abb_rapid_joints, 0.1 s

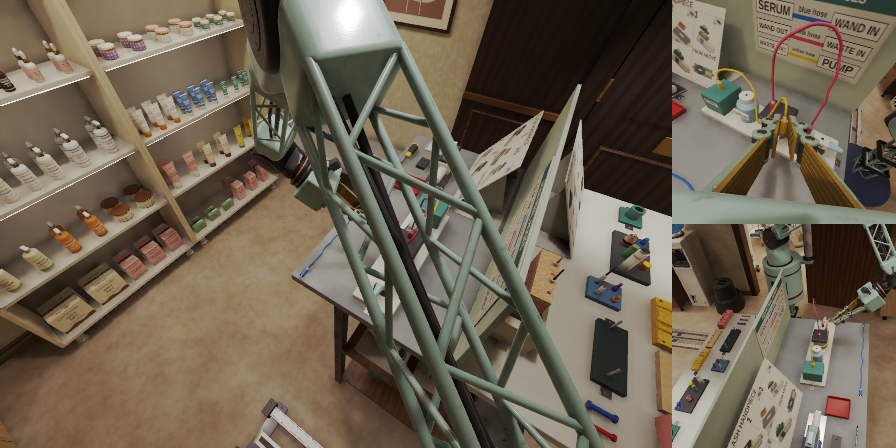R joints -59 55 90 -41 78 -28, 578 486 183, 30 -75 -58, -93 -38 1, 13. Torso joints 260. Base. Camera 45 255 808, 55 38 -74, 57 -82 0
MoveAbsJ [-58.9,55.2,90.1,-41.4,78.4,-28.0], vmax, fine, tool0;
g_MoveTo 13.2;
Set_torso [259.7];
Set_base [0.0,0.0,0.0];

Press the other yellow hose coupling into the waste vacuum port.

MoveAbsJ [-58.7,60.2,85.5,-43.1,88.1,-25.2], vmax, fine, tool0;
g_MoveTo 0.0;
Set_base [-0.1,0.1,0.0];
